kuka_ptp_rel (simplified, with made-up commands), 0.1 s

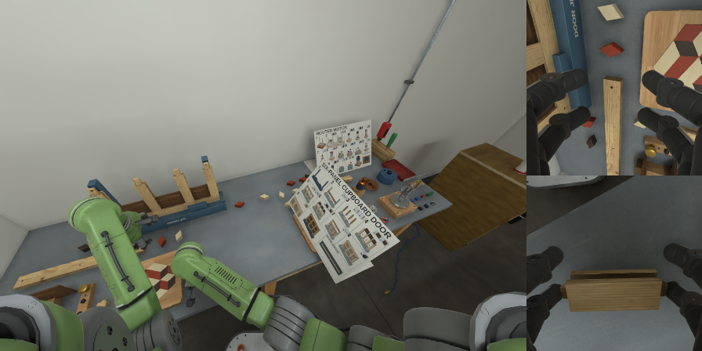R joints -61 5 38 53 40 -118 16, 308 213 50, 1 1 -100, 8 100 1, 82, tips 18 -49 147, 18 49 147, -18 53 146, -18 -54 146. L joints 35 -28 68 87 55 -137 36, 420 425 233, 31 15 -94, -90 -28 -34, 44, tips 18 30 146, 18 -30 147, -18 -29 146, -18 30 146. Torso joints 840. Base. Head 0 45. Camera 113 3 830, 71 0 -71, 0 -100 0

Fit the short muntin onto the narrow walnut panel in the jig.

R: PTP_REL {A1 1.73, A2 -5.06, A3 3.71, A4 3.74, A5 2.07, A6 -2.97, A7 0.10}
R: GRIP(82.3)
L: PTP_REL {A1 -3.55, A2 1.43, A3 -2.68, A4 0.46, A5 -4.71, A6 2.91, A7 -1.13}
L: GRIP(44.5)
